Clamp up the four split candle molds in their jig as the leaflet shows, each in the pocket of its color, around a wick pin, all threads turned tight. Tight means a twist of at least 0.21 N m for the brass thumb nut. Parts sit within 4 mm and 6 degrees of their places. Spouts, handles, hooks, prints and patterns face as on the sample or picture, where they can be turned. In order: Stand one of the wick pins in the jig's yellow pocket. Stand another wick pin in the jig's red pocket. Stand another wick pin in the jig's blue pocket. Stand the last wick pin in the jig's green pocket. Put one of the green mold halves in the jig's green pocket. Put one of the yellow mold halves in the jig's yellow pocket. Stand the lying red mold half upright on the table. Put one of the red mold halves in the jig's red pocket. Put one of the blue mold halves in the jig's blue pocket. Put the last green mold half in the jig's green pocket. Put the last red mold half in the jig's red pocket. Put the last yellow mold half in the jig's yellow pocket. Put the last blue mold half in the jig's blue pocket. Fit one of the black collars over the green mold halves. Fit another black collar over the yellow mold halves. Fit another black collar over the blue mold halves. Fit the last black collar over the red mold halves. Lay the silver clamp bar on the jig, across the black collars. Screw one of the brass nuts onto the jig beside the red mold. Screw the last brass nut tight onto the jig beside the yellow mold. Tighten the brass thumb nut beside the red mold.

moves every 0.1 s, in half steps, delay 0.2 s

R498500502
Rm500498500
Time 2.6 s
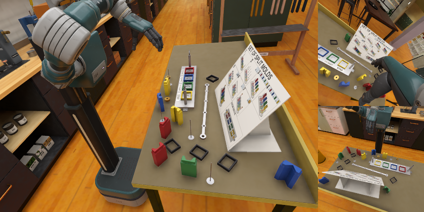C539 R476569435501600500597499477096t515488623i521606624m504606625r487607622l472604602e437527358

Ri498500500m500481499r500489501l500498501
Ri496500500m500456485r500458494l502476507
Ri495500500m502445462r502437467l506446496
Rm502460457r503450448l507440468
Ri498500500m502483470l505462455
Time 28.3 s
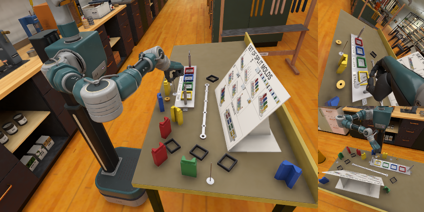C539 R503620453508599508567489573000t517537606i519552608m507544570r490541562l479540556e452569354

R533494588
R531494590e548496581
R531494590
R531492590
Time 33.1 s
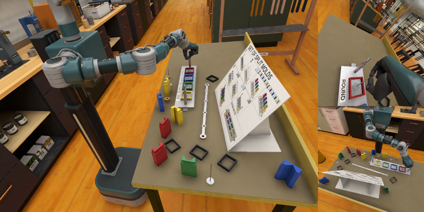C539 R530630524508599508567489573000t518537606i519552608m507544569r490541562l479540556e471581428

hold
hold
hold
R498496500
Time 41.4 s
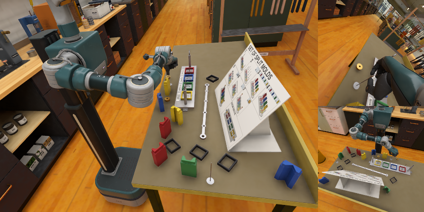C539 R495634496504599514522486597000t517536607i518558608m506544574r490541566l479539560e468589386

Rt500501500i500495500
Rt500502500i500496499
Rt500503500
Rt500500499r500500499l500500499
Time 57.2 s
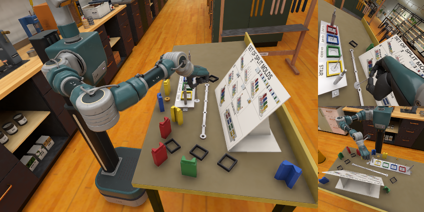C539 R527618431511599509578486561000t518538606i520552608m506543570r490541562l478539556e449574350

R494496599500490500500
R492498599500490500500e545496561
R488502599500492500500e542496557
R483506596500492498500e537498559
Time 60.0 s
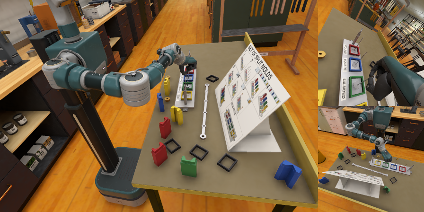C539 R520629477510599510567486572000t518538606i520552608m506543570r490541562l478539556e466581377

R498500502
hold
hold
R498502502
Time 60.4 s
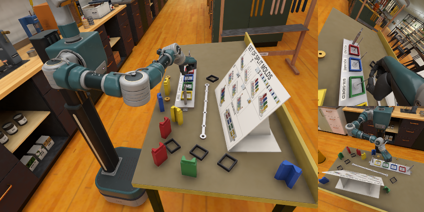C539 R520629477510599510567486572000t518538606i520552608m506543570r490541562l478539556e466581377

hold
hold
R498500500
hold
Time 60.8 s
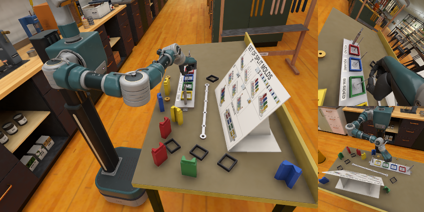C539 R520630477510599510567486572000t518538606i520552608m506543570r490541562l478539556e466581377

R498502502
R498504502
R498506502
hold
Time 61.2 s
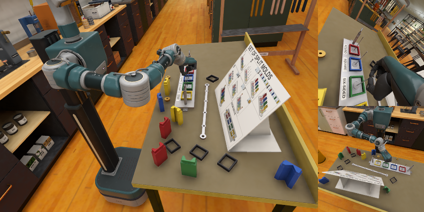C539 R520630477510599510567486572000t518538606i520552608m506543570r490541562l478539556e466582377

hold
hold
R496500502i500499500m500500499r500500499
R498502502t500501500r500500499
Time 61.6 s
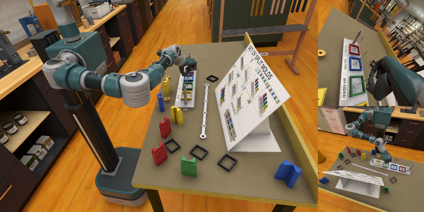C539 R520630477510599510567486572000t518538606i520552608m506543570r490541562l478539556e466582377

R498502502t500499500i500501500m500500501r500500501
Rt500498500m500500501r500500501
R498494504t500498500i500502500
R498488502t500497500i500503500
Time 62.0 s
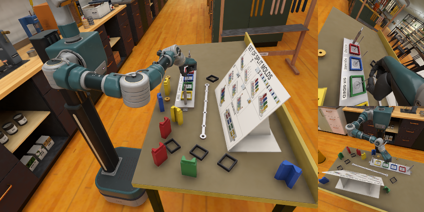C539 R520631477510599510567486572000t518536607i519553608m506543570r490541562l478539556e466582377

R498476502t500495500i499507499l500500501
R498466502t500495501i499508500m500500502r500500502l500500502e502478502
R498458502t500498500i499506500m500500503e502474502
R498460502r500500502l501500502e502474502
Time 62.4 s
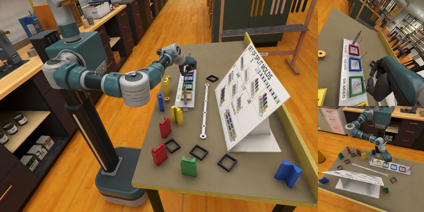C539 R520628477510599510567486572003t517532607i519558608m506543571r490541563l478539557e466580377

R498476502m500500502
Rr500499501
Rr500499501l500500501
hold
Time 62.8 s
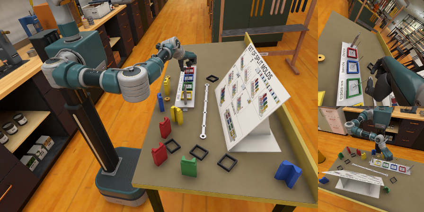C539 R520621477510599510567486572006t517532607i518563608m506543574r490541565l479539559e466576377

hold
Rt500499501i499501502m500500501
Rt501493509i499510511m499501512
Rt501479517i500525517m498510532
Rt499465515i504536513m498538546
Rt498468507i506530504m501559536
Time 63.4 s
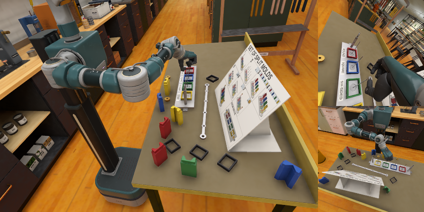C539 R520621477510599510567486572014t518527612i517570616m506543582r490540566l479539560e466576377

Rt498479500i506516498m502544517
Rt498490499m502526502
Rt499495499m501511499
hold
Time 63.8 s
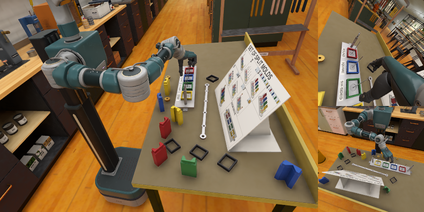C539 R520622477510599510567486572094t516491624i523603625m506598626r490540566l479539560e466576377

Rm500503500
hold
hold
hold
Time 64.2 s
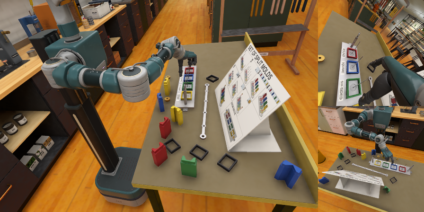C539 R520622477510599510567486572096t515488623i524601626m506606625r490540566l479539560e466576377

R498486494500502500500t500509502i500499500m500496500
R494472480500506500500t500514502i500494500m500490500
R490464451498512500500t500515501i500492499m500488500
R486470423498518502500t500511500m500488500
R486478401498524502500t499507499i500493499m500488500e458482425
R484488393498526502500m500495500e452488423
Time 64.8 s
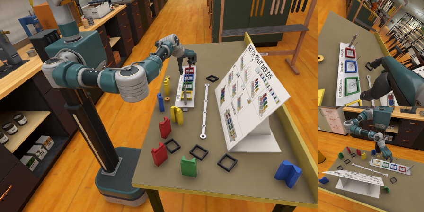C539 R519617470510599509571486569076t516503625i523593626m506595625r490540566l479539560e463573370

R484496391496528502500i500495500m500496500e448488428
R484502393496528504500t500505500i500498500r500500499l500500499e447498432
R486502393498528504500t500500501i500498500m500498500r500500501l501500500e441498432
R486502393498526504500t500499500e437498435
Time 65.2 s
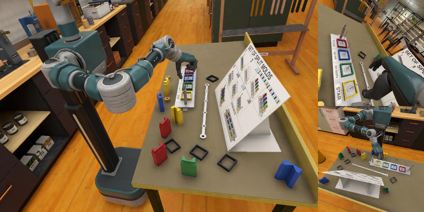C539 R517615448510599506583488554063t515508624i523587625m506587625r490540566l479539560e453571355

R486508391496526504500r500500501e435504439
R486504391496526504500e436498447
R486506391498526502500
R486506391498526502500
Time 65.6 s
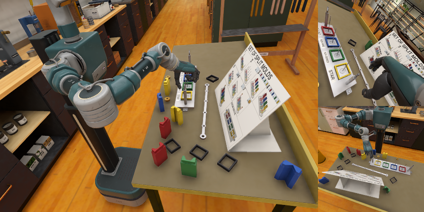C539 R514615426509600504592491538062t515508624i523585625m506586625r490540567l479539560e440571343

R486506391498526504500
R486506393498526504500
R488506393498526504500e435498469
R488504391498528502500
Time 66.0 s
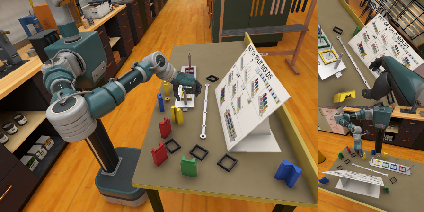C539 R512617403507600502598493521062t515508624i523585625m506586625r490540567l479539560e426572334

R488504391498528502500
R486506391498526504500
R488508391498526504500
R488508391500526504500
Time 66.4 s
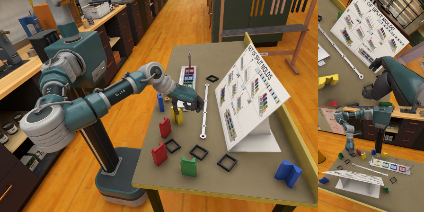C539 R510618380505600500600495502062t515508624i523585625m506586625r490540567l479539560e414572329

R486510391500526504500e453502492
R486514393500526502500e455500491
R486524401498526502500e465502493
R489534413498522502500e476506496
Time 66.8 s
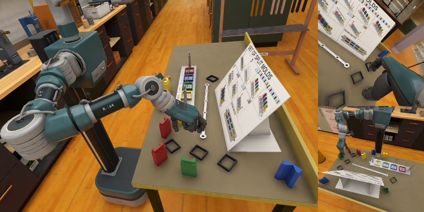C539 R507620358502600500599498484062t515508624i523585625m506586625r490540567l479539560e404573327

R493536440500514502500
R495532466500508502500
R497520490
R498506500
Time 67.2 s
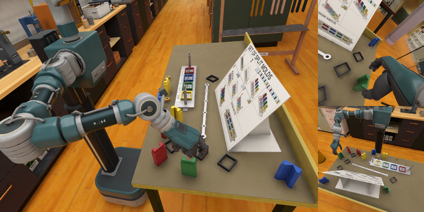C539 R506627342501600500596499471062t515508624i523585625m506586625r490540567l479539560e401574326

hold
hold
hold
R498498502
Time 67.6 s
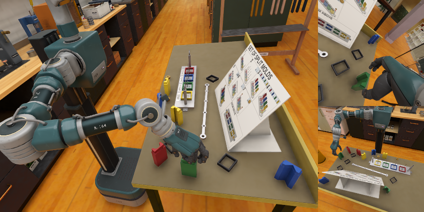C539 R506628341501600500596499470062t515508624i523585625m506586625r490540567l479539560e401574326

R498500502
R498508502
R498518502
R498528504
R498534504
R498532504500502498500
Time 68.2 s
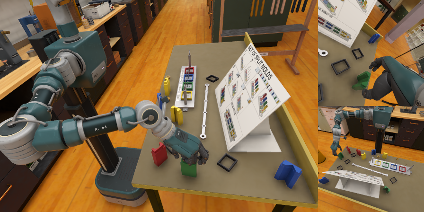C539 R506632341501600500596499470062t515508624i523585625m506586625r490540567l479539560e401575326

R498524502
hold
R498504502
hold
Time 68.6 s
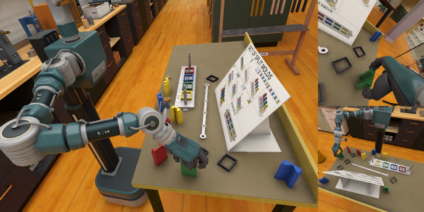C539 R506637341501600500595499470062t515508624i523585625m506586625r490540567l479539560e401577326

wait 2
Rt500506500i500494500m500494500
R498502502i500490500m500489500
Ri500495500m500495500
Rt500504500m500499500
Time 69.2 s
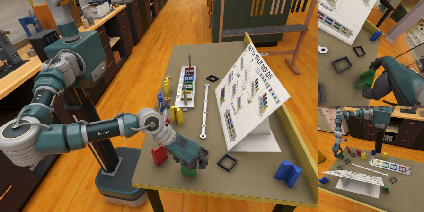C539 R506637341501600500595499470056t515511624i523582625m506582625r490540567l479539560e401577326

Rt501509500i500497500m500497499r500500499l500500499
Rt501519498i499491499m500491498r500500497l500500497
Rt502526495i499487498m500487496
R500498504i499487498r500500497l501500497
R498490504t502526495i499485498m499485497r500500497l501500497
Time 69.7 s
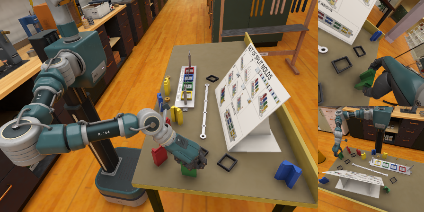C539 R506638341501600500595499470049t515514624i523579625m506579625r490540565l479539558e401577326

R498478504r500500497
R498464502r500500497l500500498
R498458502m500487496r500500497l500500498
R498468502t501525495i499487498
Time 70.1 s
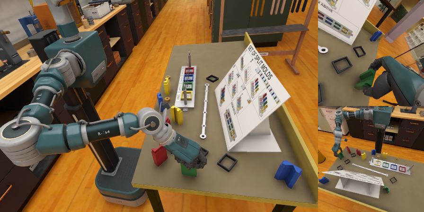C539 R506635341501600500595499470048t515514625i523578626m506578626r491540561l480539555e401576326

Rt501523496i499488498m500488497r499501498l500501498
R500494502
Rt501522496r500501498
Rm500489497r500501499l500501499
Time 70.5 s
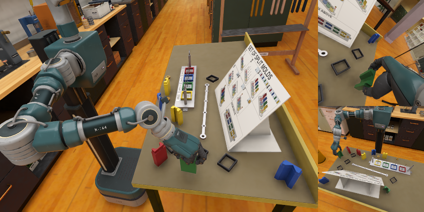C539 R506631341501600500595499470048t515514625i523578626m506578625r490540558l479540552e400575326

hold
R498498506
R502496520500494500500i499489498m499489497r500501499l500501500
R505494540500488500500
R511492569500478500500
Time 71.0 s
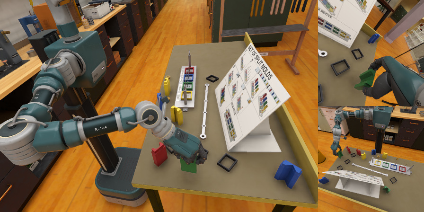C539 R506631341501600500595499470048t515514625i523578626m507578625r490541557l478541551e401575326

R517490593500470500500t501523496r499502499e535494505
R522490609500462500500
R523488615500460500500
R521490617500460500500
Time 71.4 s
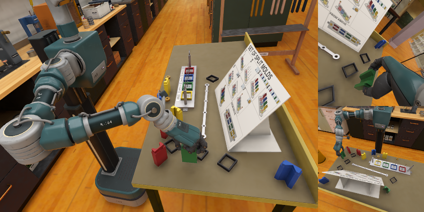C539 R509629355501600500599499486048t515514625i523578625m506578625r490543556l478542551e407575327

R521488617500462500500
R521488617500462500500e562494521
R523488615500462500500
R523488615500460500500
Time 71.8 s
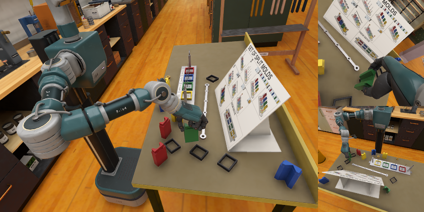C539 R513628378501600500599499513048t515514625i523578625m506578625r489543556l478542551e419575331

R523488617500460500500
R521488617500460500500e571496541
R521490617502462500500e570496545
R521488615502462498500
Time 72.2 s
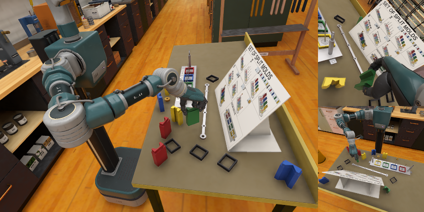C539 R518626401500600499592500540048t515514625i523578625m506578625r489543556l478542551e434574338

R521490617500462500500
R521488617500460500500
R521488617500460500500
R519490615502462498500e564504573
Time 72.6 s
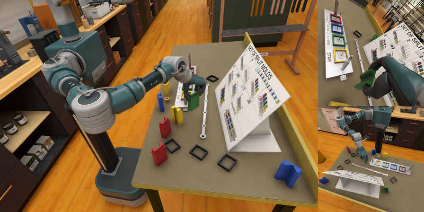C539 R522624424500600500578500563048t515514625i523578625m506578625r489543556l478542551e448574350

R517490617500462498500e562504581
R513490617500462500500e559508588
R509492618500460500500e553514592
R505496616502458500500t500523495i499488498e550514598
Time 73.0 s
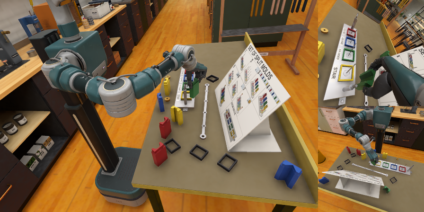C539 R526623447501600499558500582048t515514625i523578625m506578625r489543556l478542551e461575366

R497504613502456498500e542520597
R483518594500458498500e530524582
R471530568500464500500e514528553
R477536536500478500500
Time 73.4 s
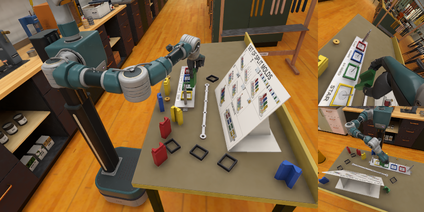C539 R526623470500600500531500595048t514514624i523578625m506578625r489543556l478542551e469579384

R487532513500490500500
R494530502
R496524500
R498514502
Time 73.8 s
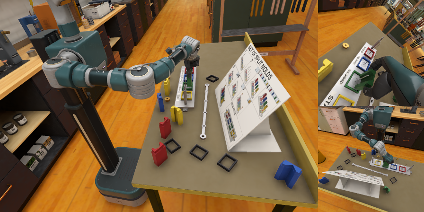C539 R523631477500600499518500598048t514514624i523577625m506578625r489543556l478542551e470583388

hold
hold
R498498500
hold
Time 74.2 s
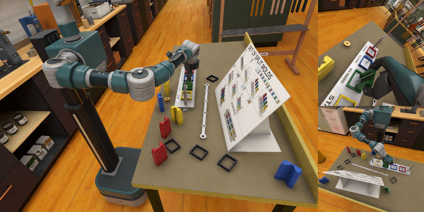C539 R523633477500600500518500598048t514514624i523578625m506578625r489543556l478542551e469585388

hold
R498502502t502518498i500491499m500491498
R498504502t500506500i500497500m500497500
R498504502t500499500i500501500m500501500
Rt500499500i500502500m500502500
Rt500499500i500502500m500502500
Rt500499500i500503500m500502500
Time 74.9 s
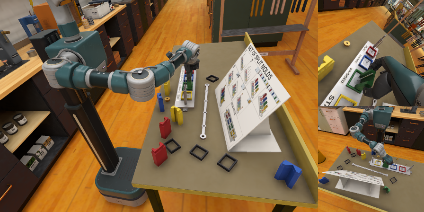C539 R523633477500600500518500598053t514511624i524579626m506580626r489543556l478542551e469585388

Rt500496500i500505500m500505500r500499501l500499501
Ri500505500m500505500l500500503
Rt501498500r500498506l500499504
R496496500r500499504l501497504
R496484500r500499507l501498505
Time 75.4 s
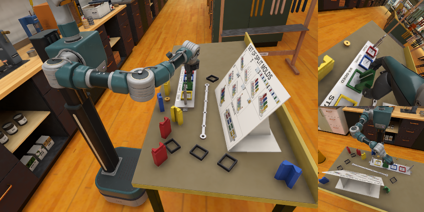C539 R523633477500600500518500598061t514508624i524584626m506584626r490542557l478542553e469585388

R492468501r500499505
R468456504r500499504
R438452505500502498500l501500501e491470463
R408464499500504498500e484466443
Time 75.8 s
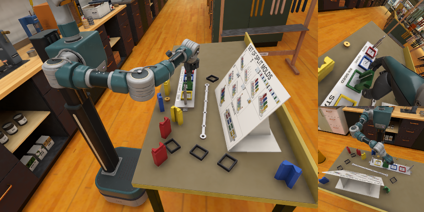C539 R522629477500600500518500598062t515508624i524585626m506585626r490540565l478539558e469582387

R391478494502506500500
R387500491502508500500l500500501
R397512490500508500500
R423526492
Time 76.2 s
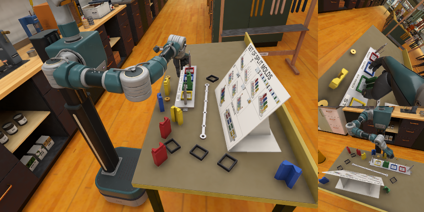C539 R504623476501600501521499598062t515508624i524585626m506585626r490540566l479539559e465577375

R454528498500502502500
R480520502
hold
hold
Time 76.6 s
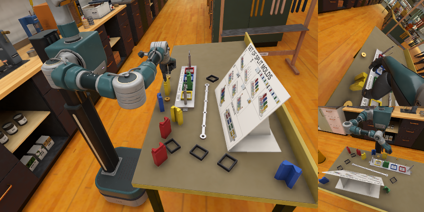C539 R490628474502600501524499597062t515508624i524585626m506585626r490540566l479539560e463579370

R498500502
hold
R498506502
R498514502
R498524502e500506502
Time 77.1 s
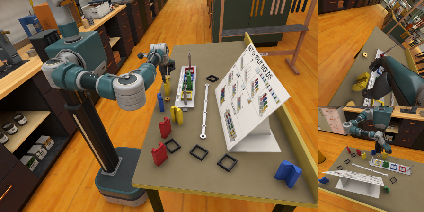C539 R490629474501600501524499597062t515508624i524585626m506585626r490540566l479539560e463579370

R500532502
R500534502
R498530502
R498520502500502500500
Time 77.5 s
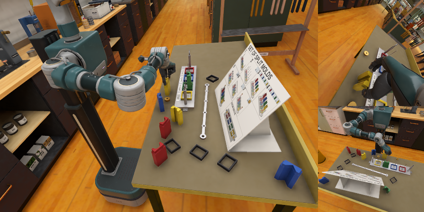C539 R490635474501600501524499597062t515508624i524585626m506585626r490540566l479539560e463581370

hold
hold
hold
R498502502t500503500i500498500m500497500
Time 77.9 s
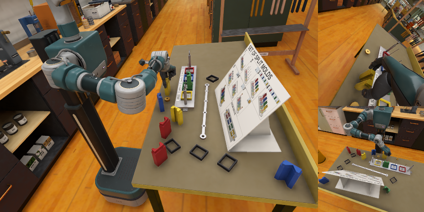C539 R490637474501600501525499597062t515508624i524585626m506585626r490540566l479539560e463583371

R498504502t500508500i500492500m500495500
Rt500510500i500490500m500495500
Rt500504500i500495500m500494500
Rt500498500i500500499m500494500
Rt501509499i499495499m500496499r500500499l500500499
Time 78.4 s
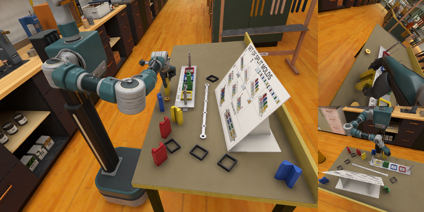C539 R490638474501600501525499597051t515513625i524579626m506580626r490540566l479539560e463583371

Rt501520497i499490499m500493498r500500497l501500497
R498498502t502529494i499487498m500490496
R498490502t502527495r500500497l501501497
R498480502t502528494i499485498m499487497r500500497l501500497
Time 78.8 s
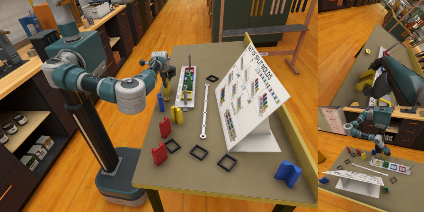C539 R490638474501600501525499597049t515514624i524578625m506578625r490540563l479539557e463583371

R498466502t502527494l500500498
R498460502r500500497l500500498
R498468504
Rt502526495i499486498m500488497r500501497l500501498
